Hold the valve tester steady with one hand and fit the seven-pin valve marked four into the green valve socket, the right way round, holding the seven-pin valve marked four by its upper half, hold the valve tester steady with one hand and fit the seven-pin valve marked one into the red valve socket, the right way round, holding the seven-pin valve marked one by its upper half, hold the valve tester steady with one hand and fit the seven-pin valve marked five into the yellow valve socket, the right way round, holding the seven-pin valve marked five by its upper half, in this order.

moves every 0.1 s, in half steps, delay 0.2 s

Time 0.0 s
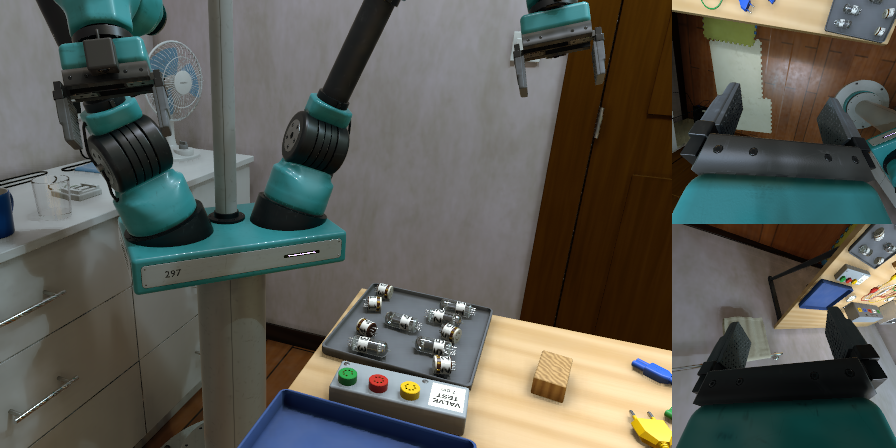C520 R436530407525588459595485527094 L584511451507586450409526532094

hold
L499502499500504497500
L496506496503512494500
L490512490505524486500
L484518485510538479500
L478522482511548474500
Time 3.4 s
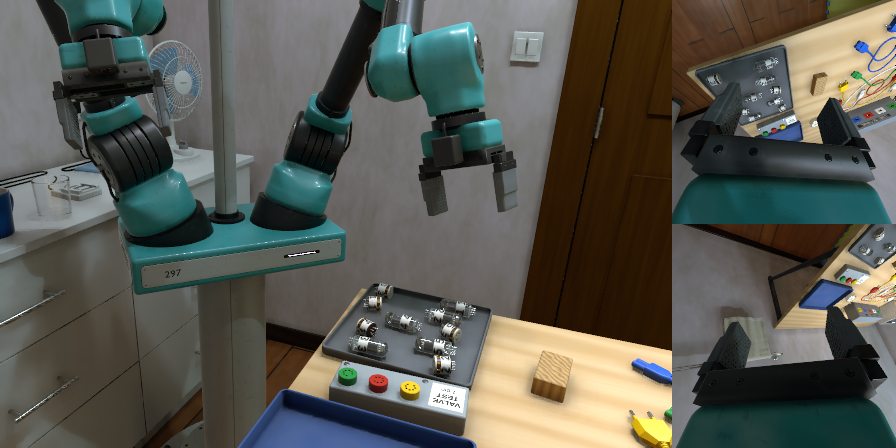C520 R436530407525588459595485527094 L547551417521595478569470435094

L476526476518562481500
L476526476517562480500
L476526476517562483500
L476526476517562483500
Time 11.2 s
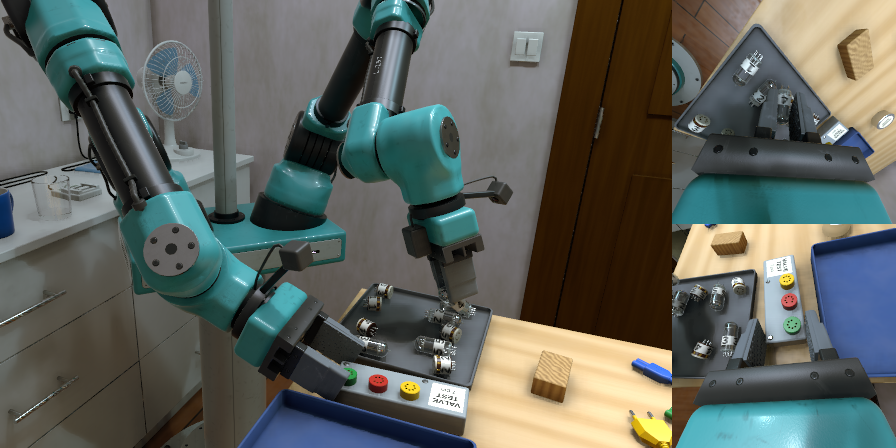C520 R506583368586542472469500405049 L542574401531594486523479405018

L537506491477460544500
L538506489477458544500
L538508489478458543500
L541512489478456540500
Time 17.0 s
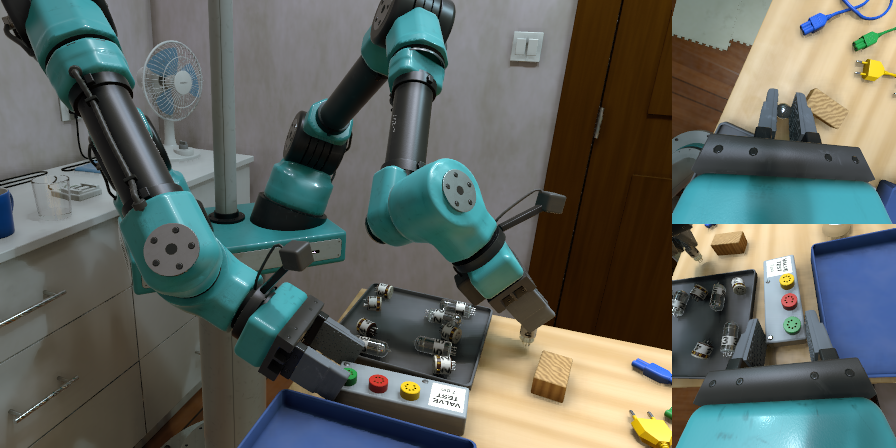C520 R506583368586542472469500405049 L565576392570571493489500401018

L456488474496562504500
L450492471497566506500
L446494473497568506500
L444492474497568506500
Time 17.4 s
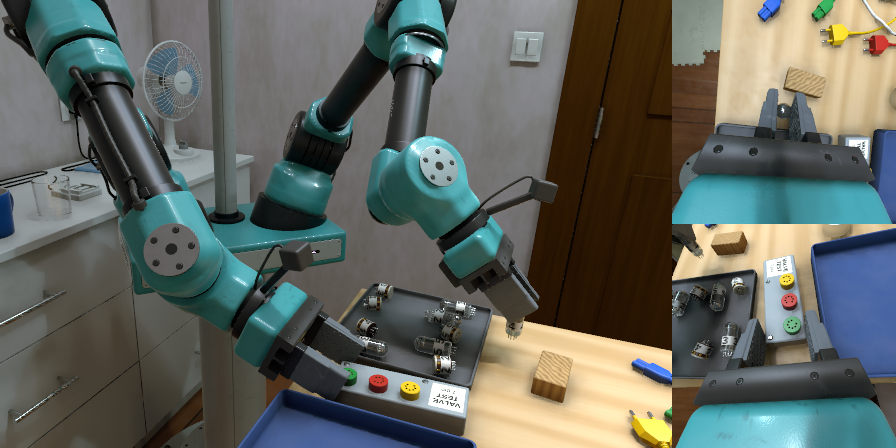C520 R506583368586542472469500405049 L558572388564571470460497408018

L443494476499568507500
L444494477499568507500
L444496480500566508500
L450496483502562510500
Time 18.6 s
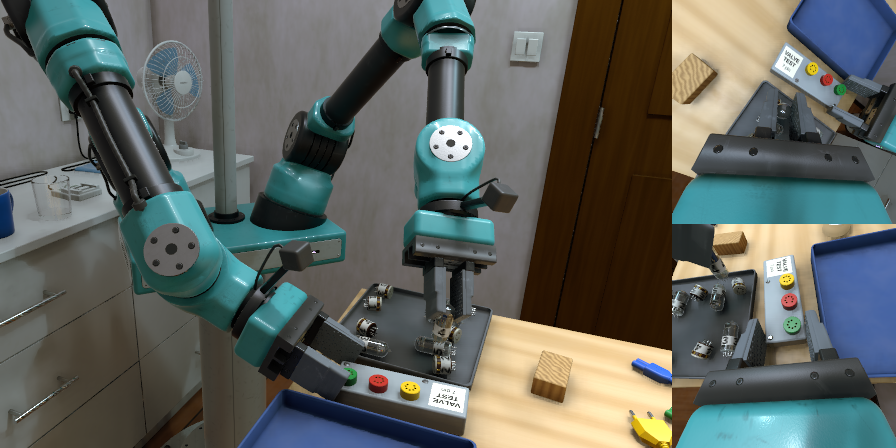C520 R506583368586542472469500405049 L532569377493574433401487495018

L490500496499514504500
L490500496499514504500
L487498496497518503500
L472494492492536503500
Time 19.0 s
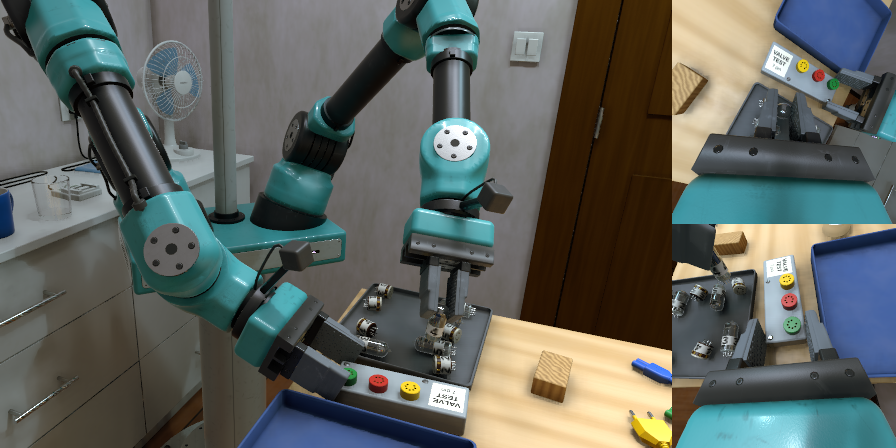C520 R506583368586542472469500405049 L530569376486574434401485505018

L456490485489554503500
L449488484487562496500
L450490485487562490500
L454492487490556487500
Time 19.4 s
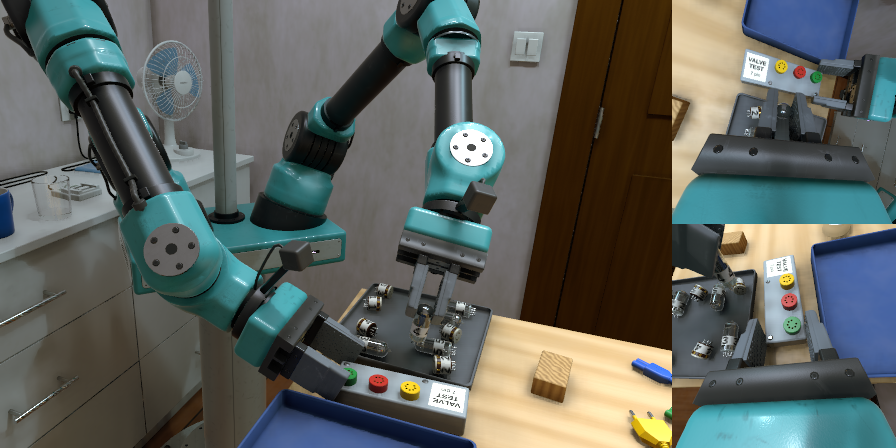C520 R506583368586542472469500405049 L524567374467570437406484531018

L462496491493548485500
L473498493494534486500
L483498495497522492500
L491500497499510496500
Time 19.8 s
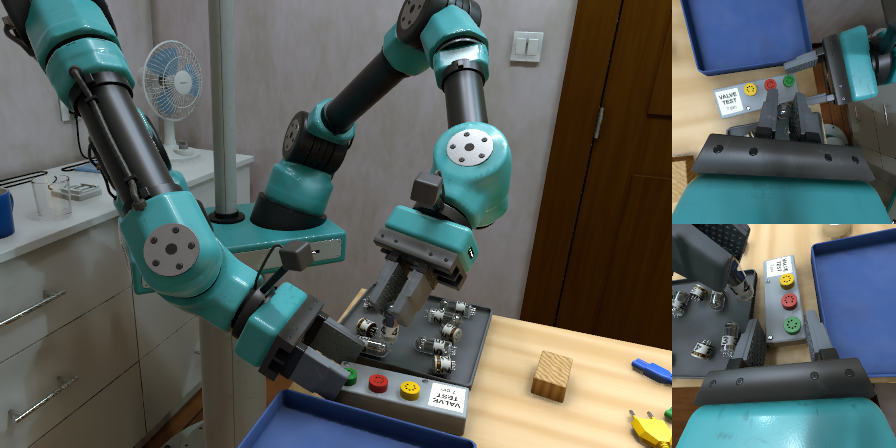C520 R506583368586542472469500405049 L514566372449570449426496568018

L497500500
hold
hold
L490502490
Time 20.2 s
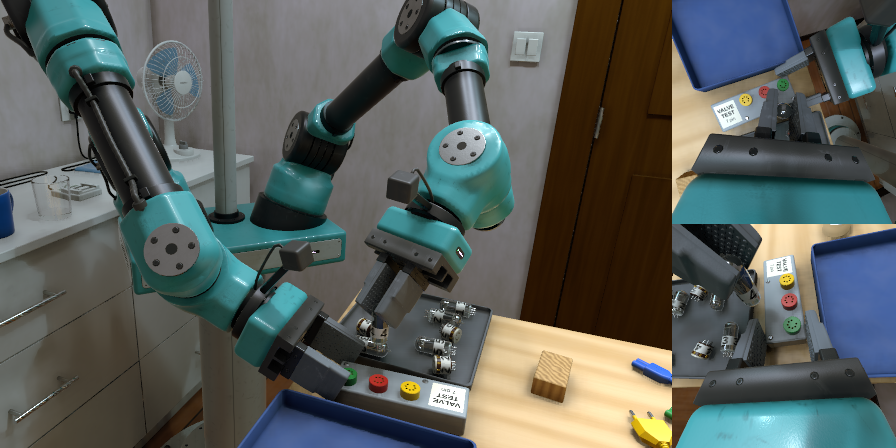C520 R506583368586542472469500405049 L512566371447571453434500575018

L478504482
L467508474
L466514472
L471516478500498500500
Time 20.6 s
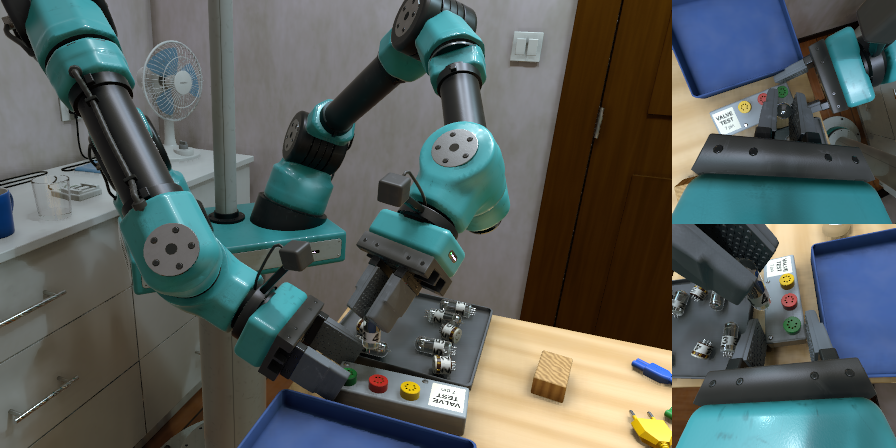C520 R506583368586542472469500405049 L509566369447571453434500575018

L481516488
L493514493
L500514497
L500514500
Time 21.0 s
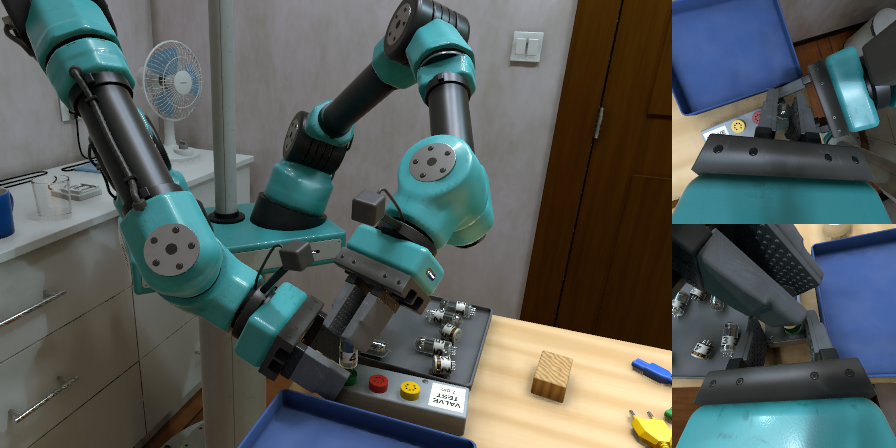C520 R506583368586542472469500405049 L503570365448571453433500574018

L500518500
L499518501
L499520501
hold
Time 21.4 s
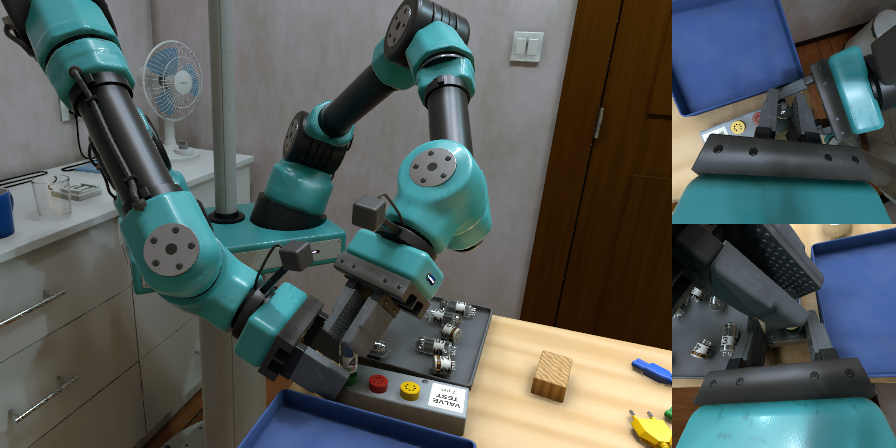C520 R506583368586542471469500405049 L503570364448571452433500574018

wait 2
L499520501
L499522501
L499528501
L499532501
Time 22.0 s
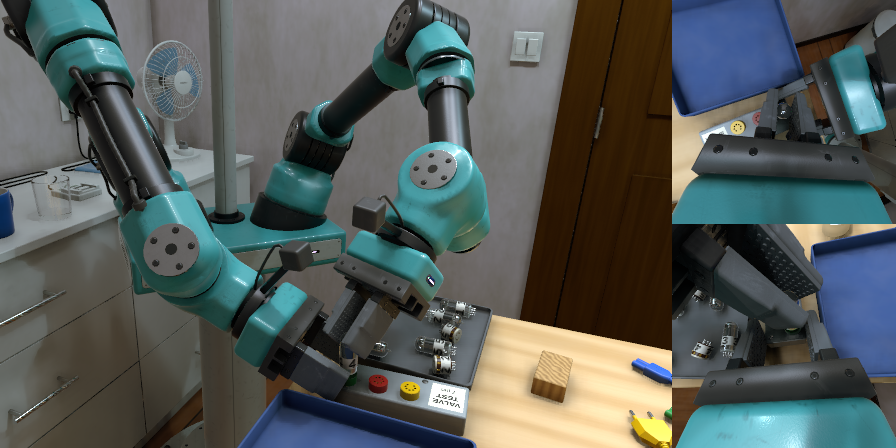C520 R506583368586542471469500405049 L503571364448570452433501574018

L499530501
hold
L497524500
L497516500
L499512501
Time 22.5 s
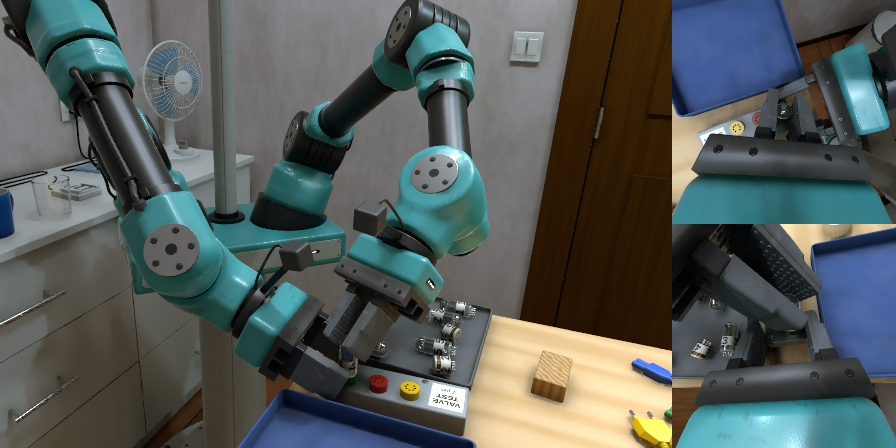C520 R506583368586542471469500405049 L504572364447570452433500574018

L499508501
L499506501
hold
hold
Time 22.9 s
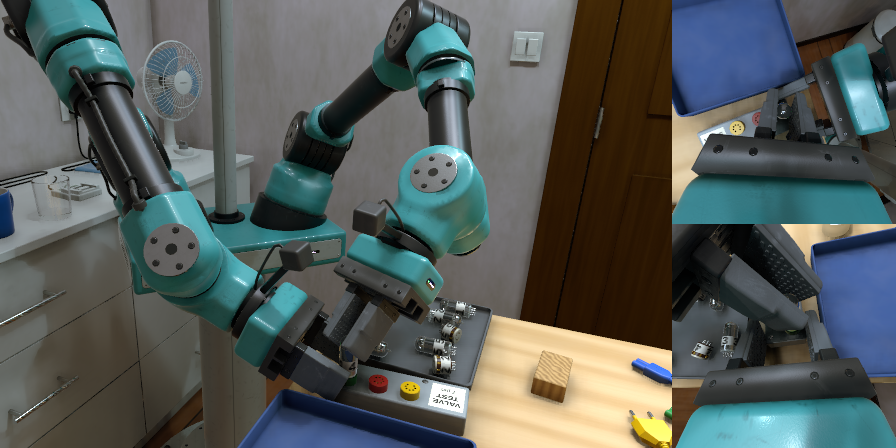C520 R506583368586542471468500405049 L503572364448571452433500574018

L499506501500502500510
L499506501500502500505
hold
L500500500501500499500
L500496500
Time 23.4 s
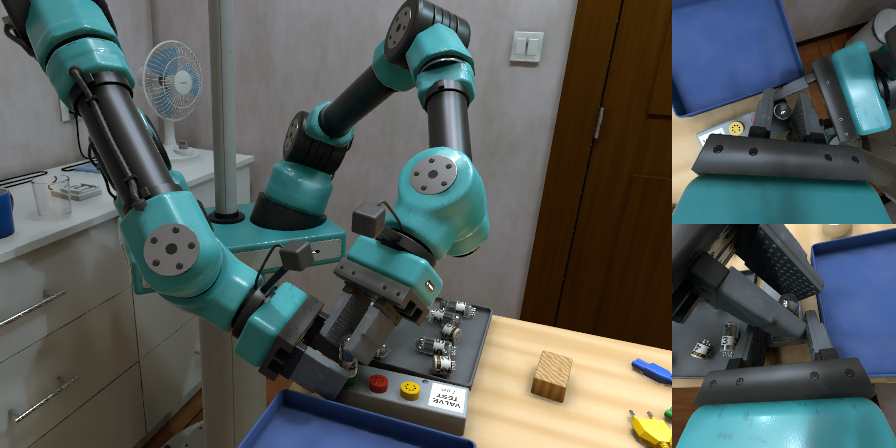C520 R506583368586542472469500405049 L503572364447570452433500574023

L500490500
L501482501
L501472501
L504466504501494504500
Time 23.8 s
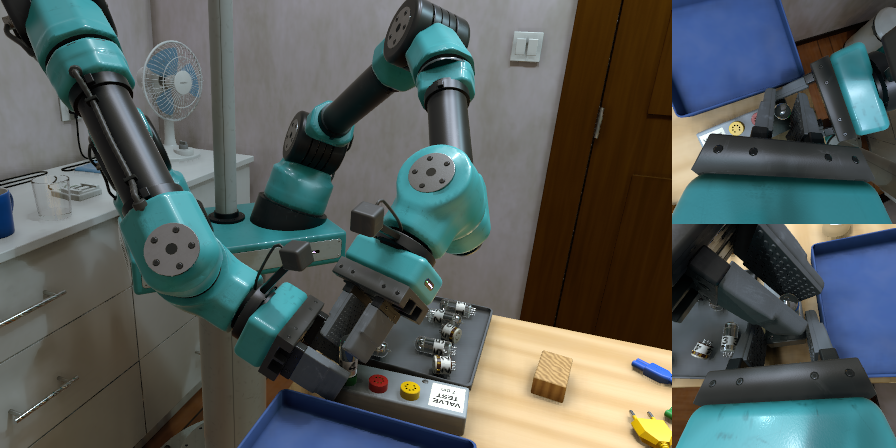C520 R506583368586542472469500405049 L503571364448571453433500574023

L510468510504486507500
L517476519507474513500
L526490531510464515500
L533500538513454515500
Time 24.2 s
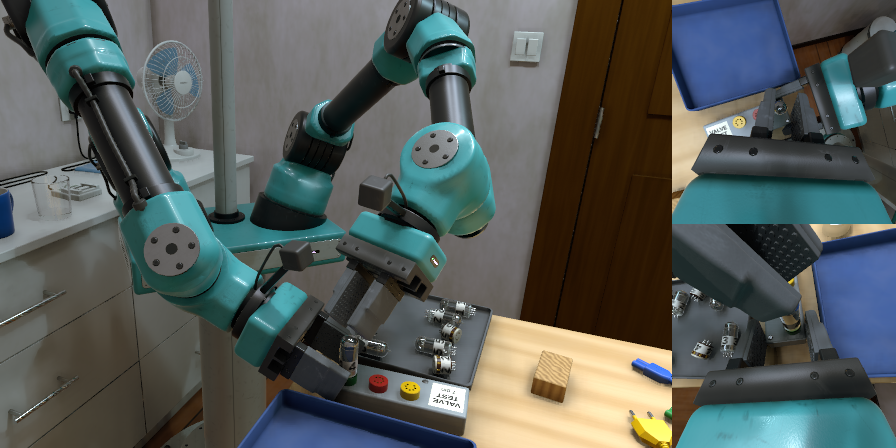C520 R506583368586542472469500405049 L504566365448571452431498572023

L536508540514448514500
L539512540513446507500
L539514540513444498500
L533512535510450493500
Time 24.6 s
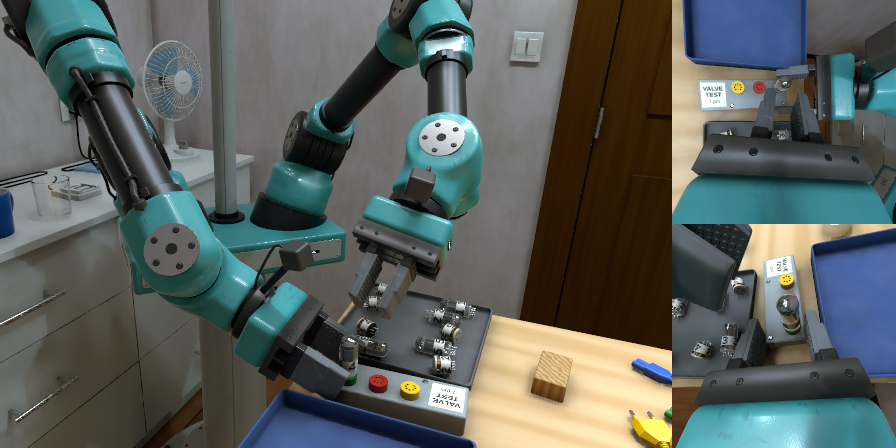C520 R506583368586542472469500405049 L510564372456569443414484548023

L523508525505462491500
L519506518503470491500
L517506517500472492500
L519506521500470492500
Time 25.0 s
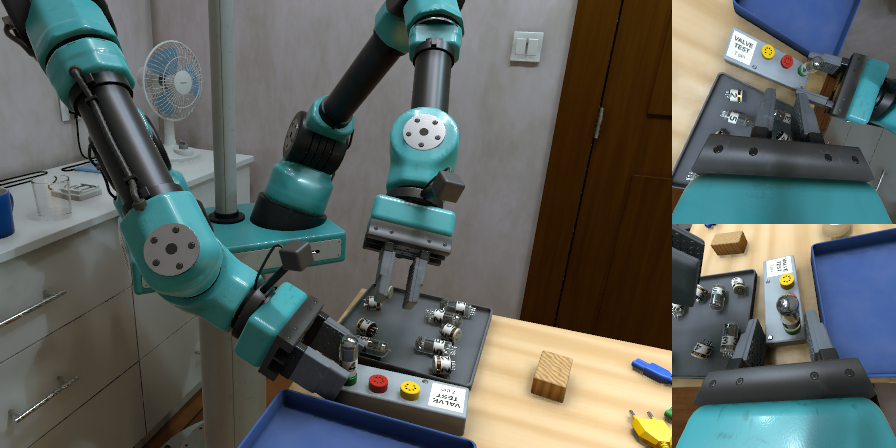C520 R506583368586542472469500405049 L518566380482575436402483508023

L526506528498460490500
L533508538498450490500
L540510545500444492500
L543510547500444494500
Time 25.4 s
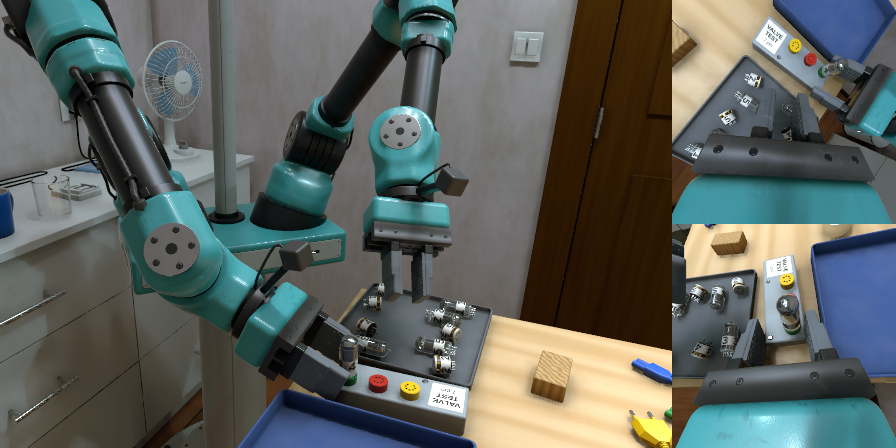C520 R506583368586542472469500405049 L523568385504575434402490483023

L546510553501442496500
L548512557501440496500
L548514560503438494500
L546512559504440493500
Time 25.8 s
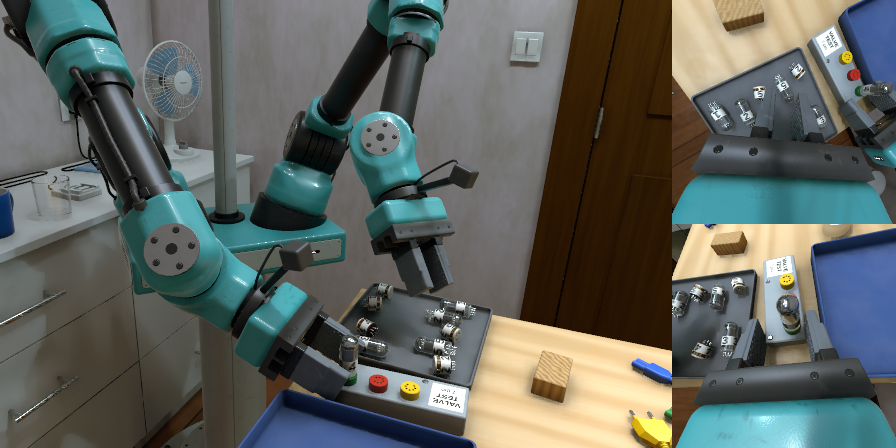C520 R506583368586542472469500405049 L532570395534574442418493444023

L539510554504446493500
L532510548504454493500
L522508535504468493500
L513504521503480494500
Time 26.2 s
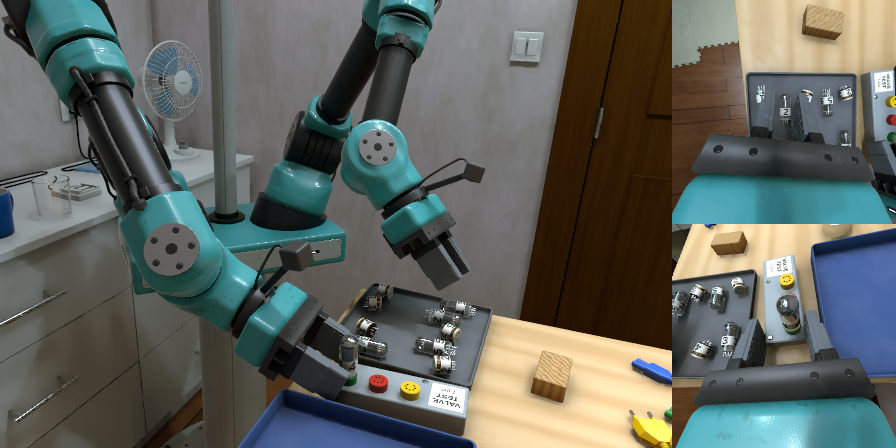C520 R506583368586542472469500405049 L542572408558573463449497414023

L507502510
L503502503500496500500
L501500501500498500500
hold
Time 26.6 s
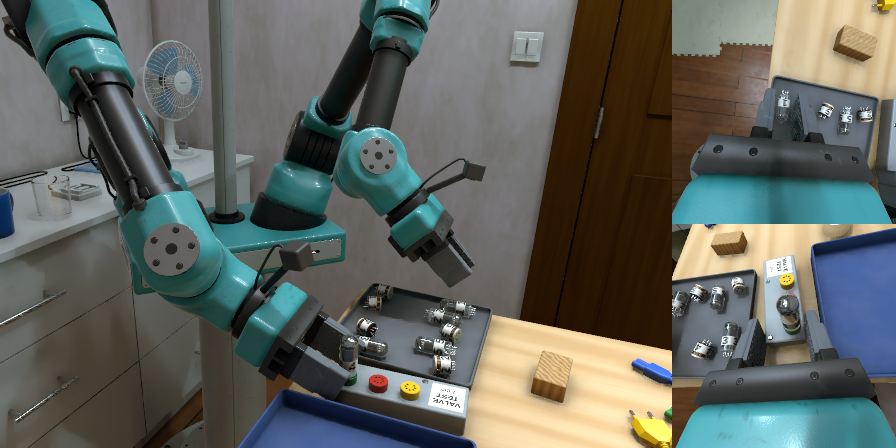C520 R506583368586542472469500405049 L546573413566571475464500407023

L499502499
L497510497
L497518494
L498526493
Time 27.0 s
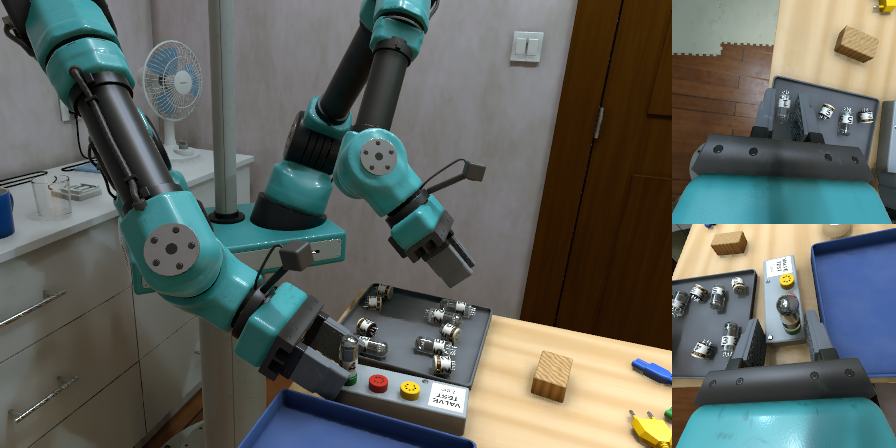C520 R506583368586542472469500405049 L546573413566571475465500406023

L497532492
L497530494
L499526499
L500518500
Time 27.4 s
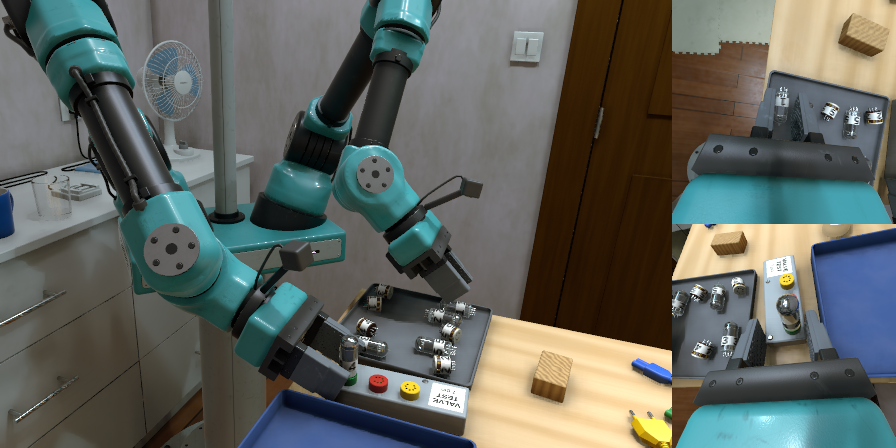C520 R506583368586542472469500405049 L545579412566571475465500406023

L500512500
L501506501
hold
L500500500
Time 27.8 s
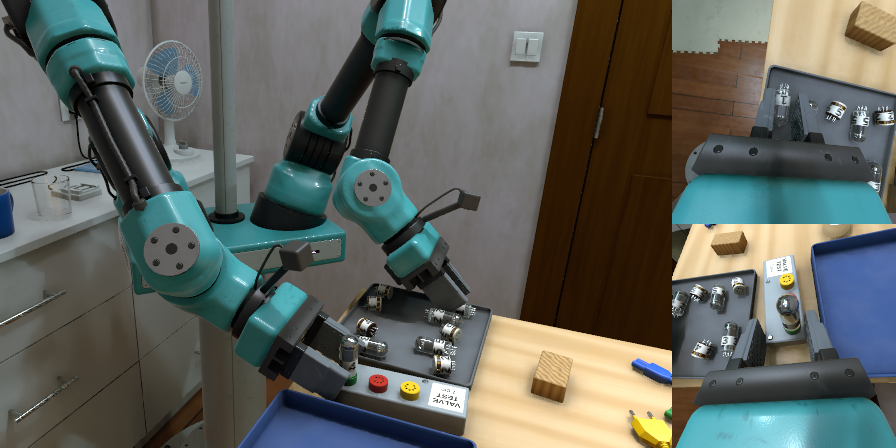C520 R506583368586542472469500405049 L545583412566571475465500406023

L499500499500500500478
hold
hold
hold
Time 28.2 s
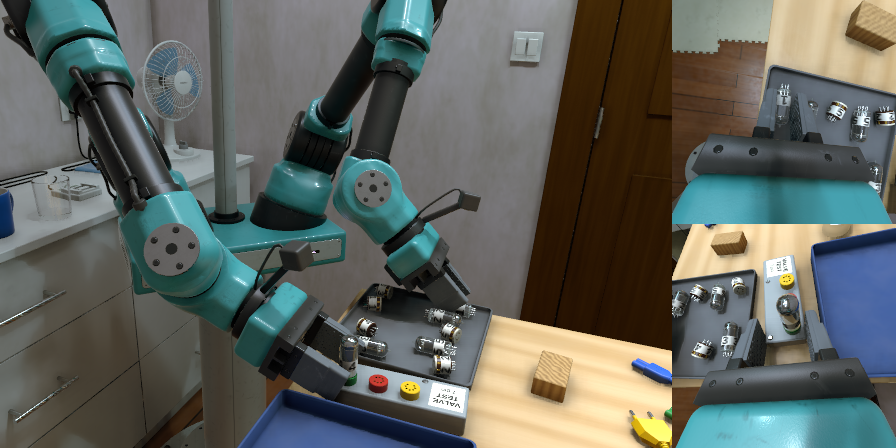C520 R506583368586542472469500405049 L545583412566571475465500406020

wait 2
L501494501
L501486501
L506480500503494503500
L513480498506486508500
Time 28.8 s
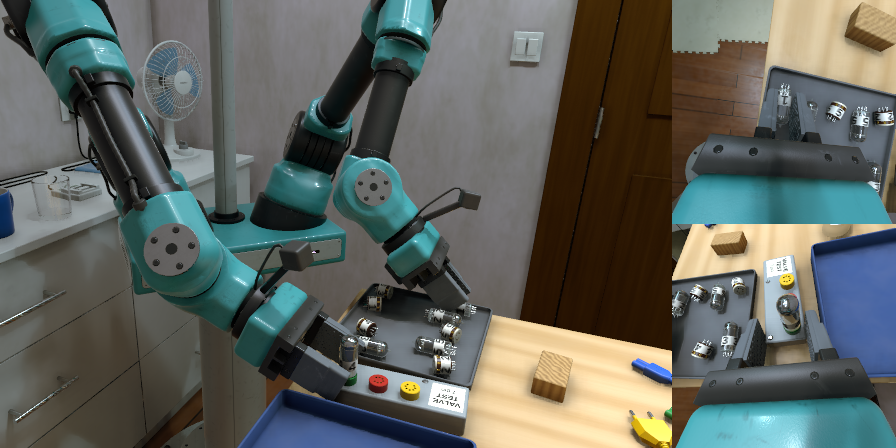C520 R506583368586542472469500405049 L545582412566571475465500406018

L518484498507478515500
L521490498507472521500
L521496498508468527500
L521498498506466531500
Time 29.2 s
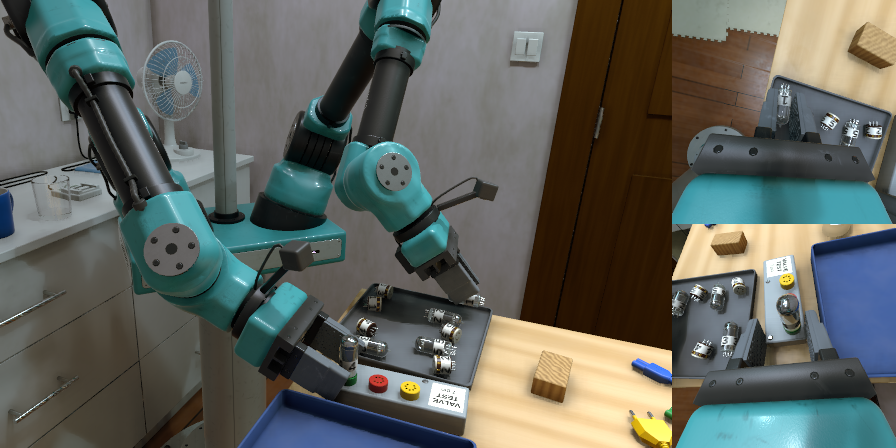C520 R506583368586542472469500405049 L548579412563576484474501403018

L521500498503466534500
L520500497499466538500
L520502494498466542500
L518500493494468544500
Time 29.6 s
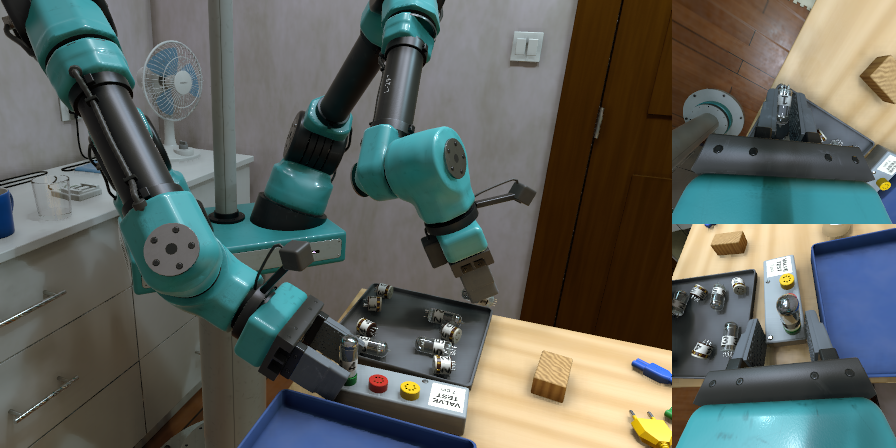C520 R506583368586542472469500405049 L553578411543590502502502400018

L517500491490470545500
L517498491488472547500
L517498488485472547500
L518496487481472548500
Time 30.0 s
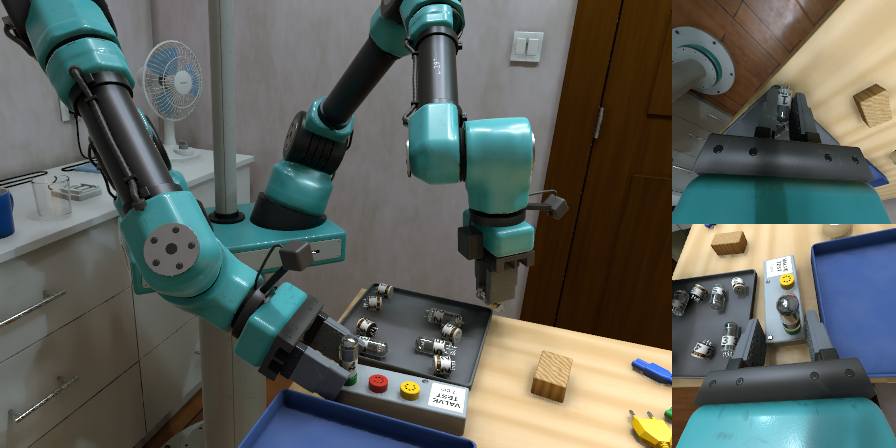C520 R506583368586542472469500405049 L558578409510599503525500403018

L518494487478474548500
L518492487477474547500
L520492485475474546500
L521492484474476544500
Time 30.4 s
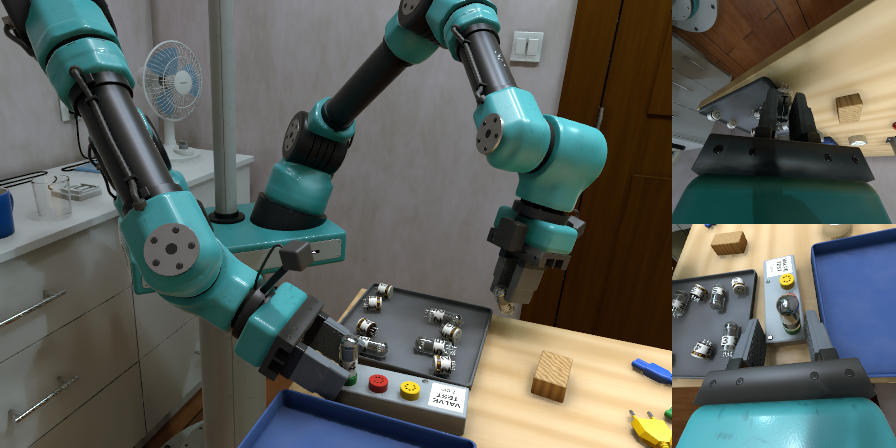C520 R506583368586542472469500405049 L561577407475596487544499410018

L522494485474476542500
L521496487477478536500
L517502491482484527500
L511510494488490516500
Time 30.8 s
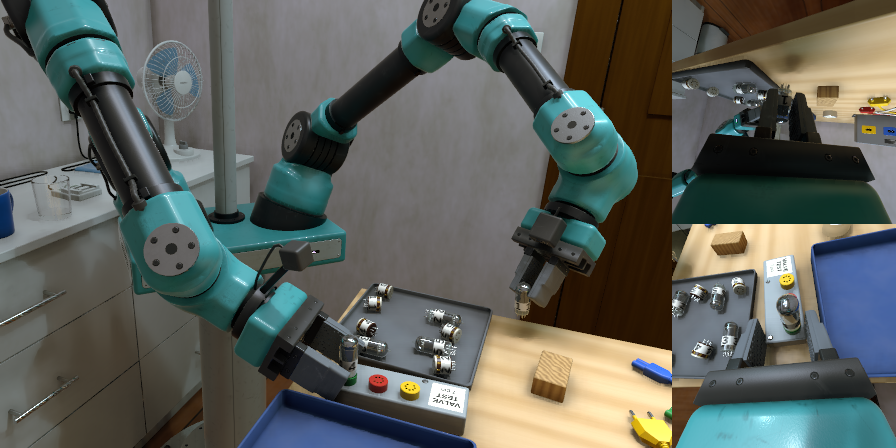C520 R506583368586542472469500405049 L566576403452579463561499420018

L504520499495494509500
L500526500
L500524500
L500518500
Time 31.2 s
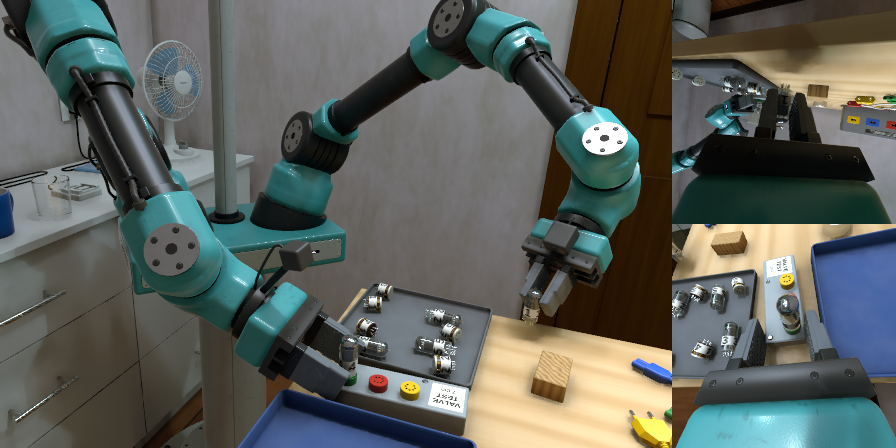C520 R506583368586542472469500405049 L568578402447571453566500425018

L500512500
L500508500
L500504500
hold
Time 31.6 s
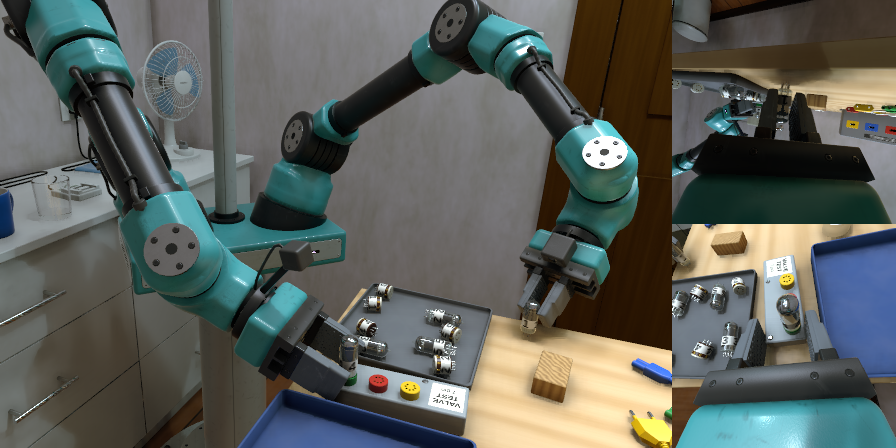C520 R506583368586542472469500405049 L568582402447570453566500425018

hold
L499502501500500500520
hold
hold
hold
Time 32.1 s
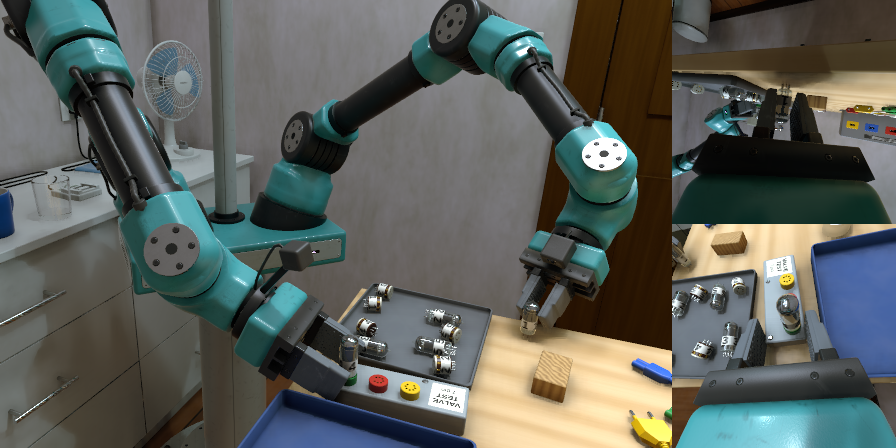C520 R506583368586542472469500405049 L568582402447570453566500425020

hold
hold
L500496500501502496500
L500492500504506493500
L497488500508510486500
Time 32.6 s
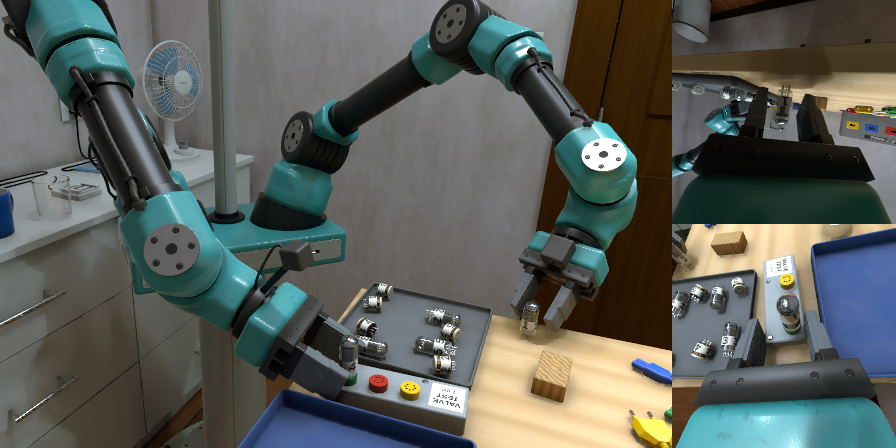C520 R506583368586542472469500405049 L568583402447570453566500425038

L497486500514514474500
L497482500518520467500
L499482501522522463500
L501484501525520457500
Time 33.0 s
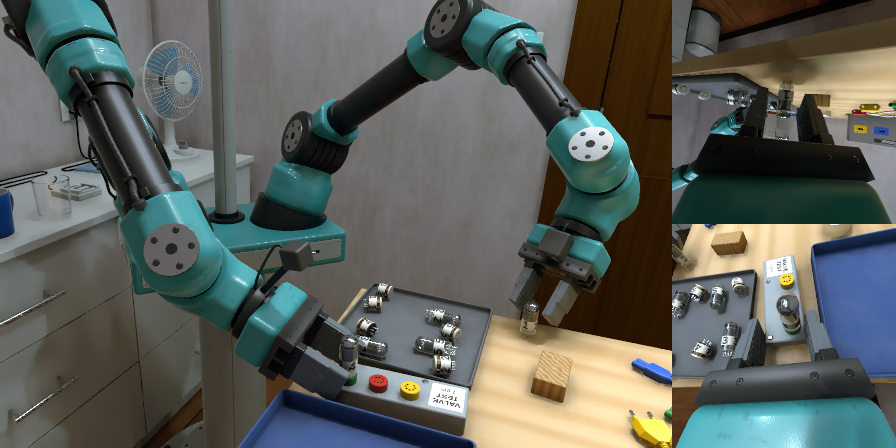C520 R506583368586542472469500405049 L568580402452579462560498420038

L503488500523520453500
L503492500523520453500
L503496500523518450500
L504502499522518452500
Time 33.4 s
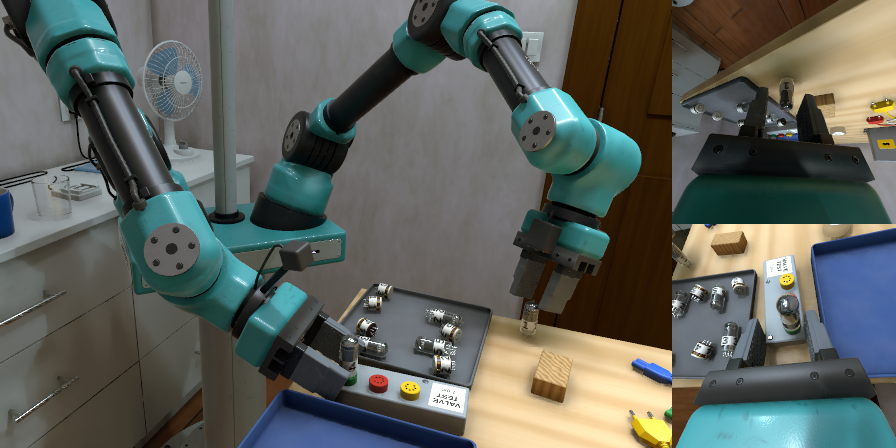C520 R506583368586542472469500405049 L568577402471594480548496412038

L504508499522518452500
L504512499519518452500
L504514496513518457500
L501512496511514466500
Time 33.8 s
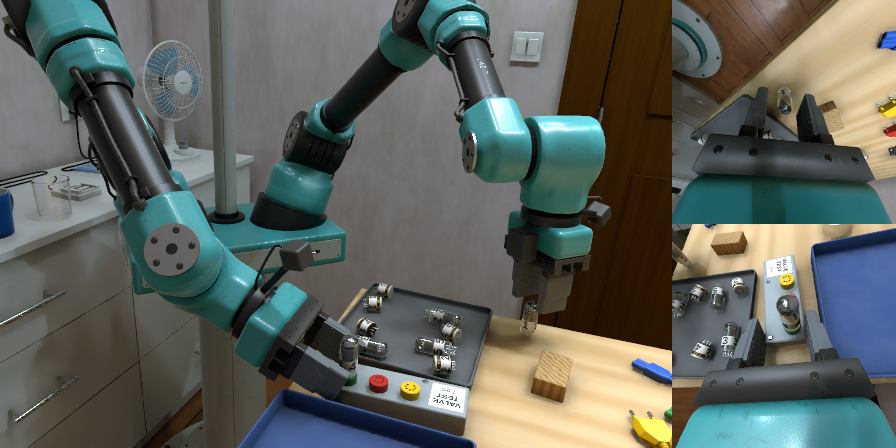C520 R506583368586542472469500405049 L569577402509600501532498405038

L500510497508510477500
L500506497504506487500
hold
hold
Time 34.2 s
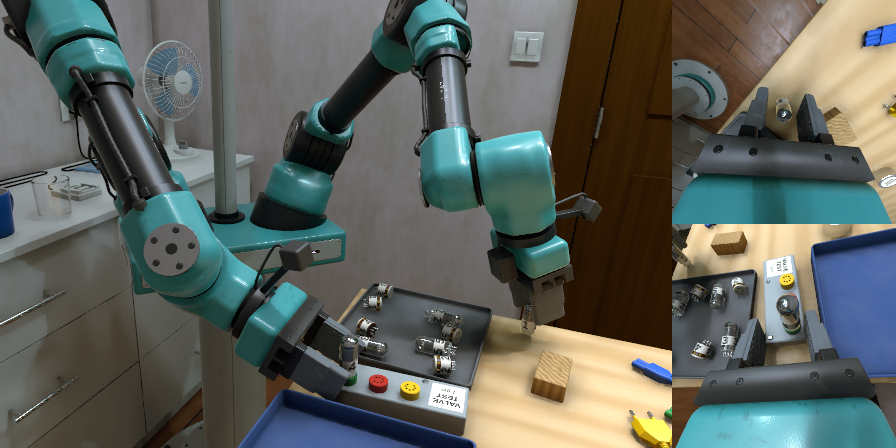C520 R506583368586542472469500405049 L569579401534594507521500402038

hold
L500500500500500500462
hold
hold
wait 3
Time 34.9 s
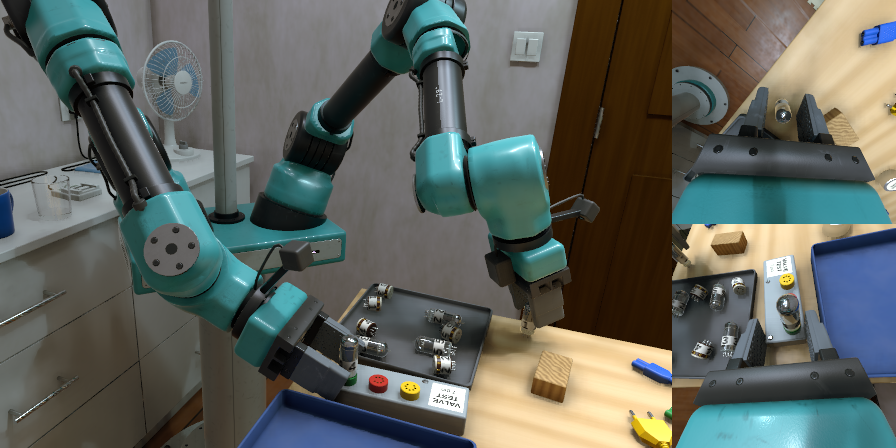C520 R506583368586542472469500405049 L569580401536593507520500402038

hold
hold
hold
hold
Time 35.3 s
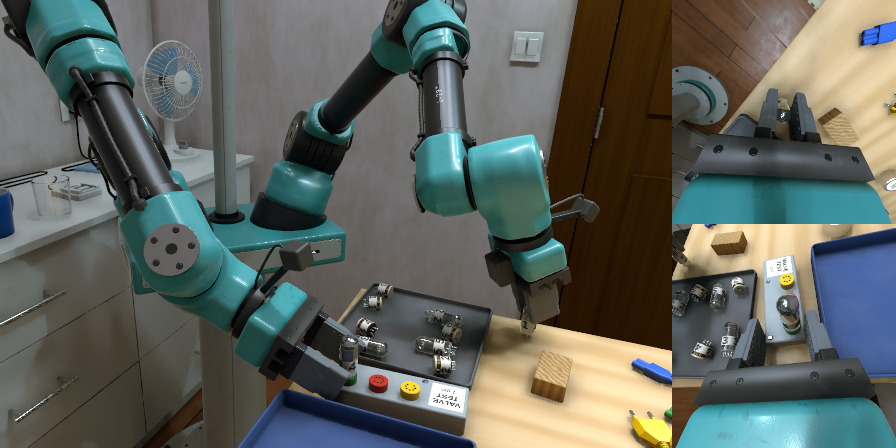C520 R506583368586542472469500405049 L569580401536593507520500402018

L500494500
L496486499500502500500
L481478490500510500500
L466474481501520501500
L444476468503532503500
L424482458501540504500
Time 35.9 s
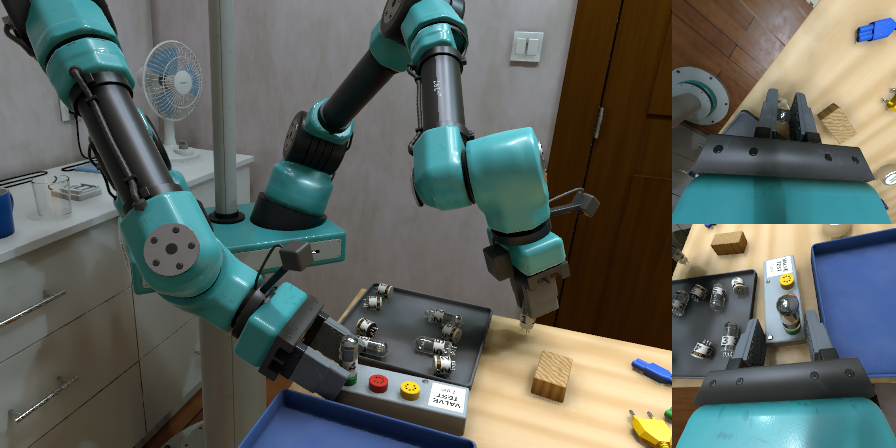C520 R506583368586542472469500405049 L567577400537593506517500401018

L413486452501546504500
L410486449500550503500
L409486448500550503500
L407486449499548501500
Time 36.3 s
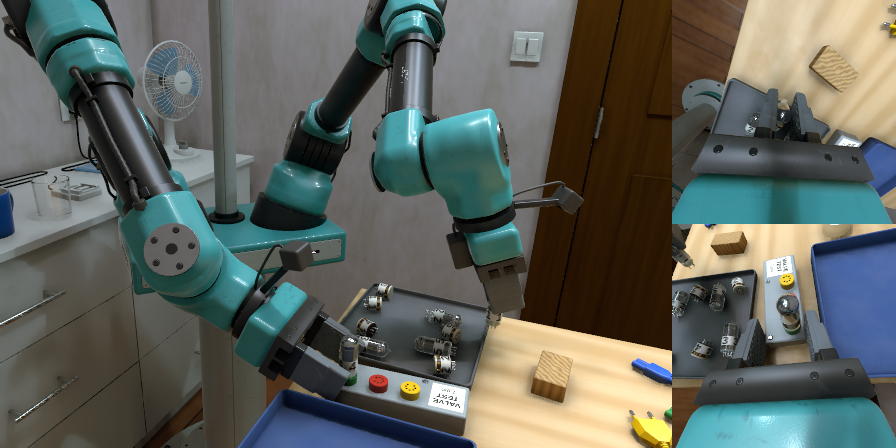C520 R506583368586542472469500405049 L555573393535594499493501400018

L406488448497550500500
L407488449497548500500
L414488453497544500500
L426488459496538499500
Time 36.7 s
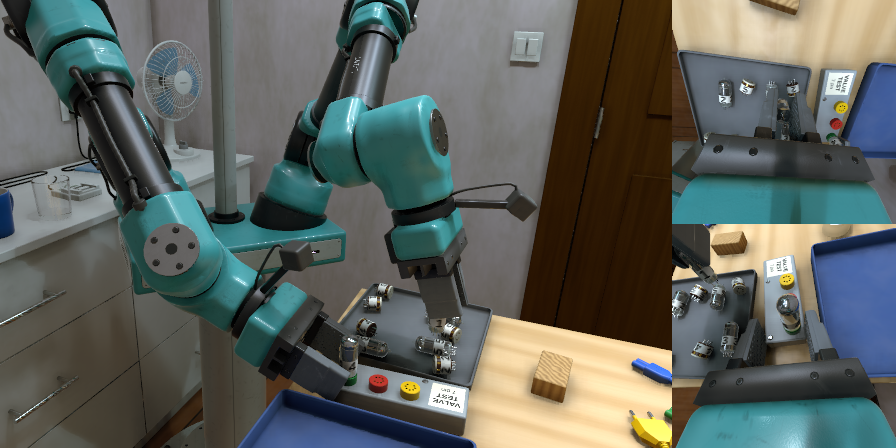C520 R506583368586542472469500405049 L534570382531594486456501410018

L446494470497528497500
L466496481499518499500
L483496492
L496498499499502501500
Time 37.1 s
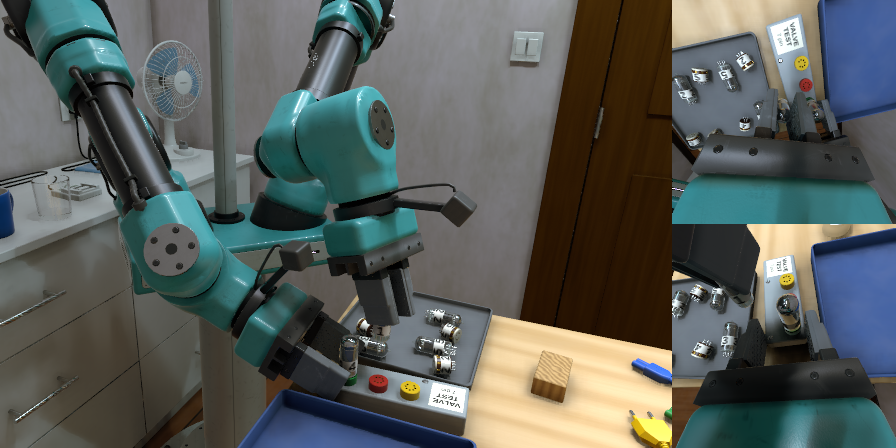C520 R506583368586542472469500405049 L515567371526593474429500430018

hold
L501500499500500500500
L500500500
L501502499
